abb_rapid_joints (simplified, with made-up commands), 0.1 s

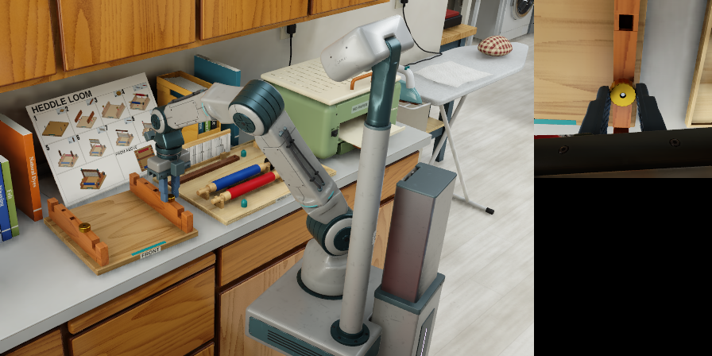R joints -55 30 -61 106 30 61 172, 521 76 92, 1 0 -100, -15 -99 0, 27. Torso joints 496. Base. Camera -545 1293 1017, 47 -75 -47, -83 -55 5
MoveAbsJ [-55.3,29.9,-60.5,106.0,29.7,61.4,171.9], v10, fine, tool0;
g_MoveTo 26.8;
Set_torso [496.2];
Set_base [0.0,0.0,0.0];

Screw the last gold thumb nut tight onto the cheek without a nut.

MoveAbsJ [-55.4,29.9,-60.6,106.0,29.8,61.4,172.4], v10, fine, tool0;
g_MoveTo 37.8;
